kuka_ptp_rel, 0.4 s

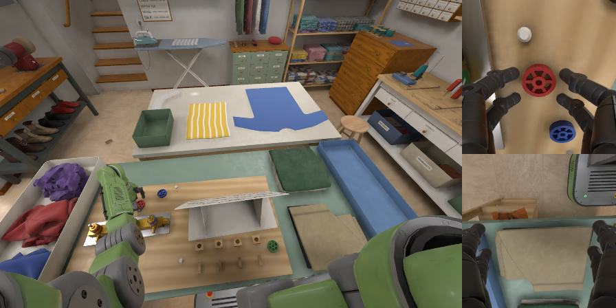R joints 85 -50 86 73 125 141 -50, 106 -496 186, 0 0 -100, 0 100 0, 126, tips 18 -74 147, 18 74 147, -18 74 147, -18 -74 147. L joints 27 20 17 53 144 110 -59, 520 423 37, 0 0 -100, 100 7 0, 48, tips 19 32 146, 18 -32 147, -18 -32 147, -18 32 147. Torso joints 827. Base. Camera 110 -7 850, 64 -7 -76, -10 -99 0

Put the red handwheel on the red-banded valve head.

L: PTP_REL {A1 -0.01, A2 0.94, A3 -1.64, A4 -1.32, A5 1.41, A6 -2.85, A7 1.41}
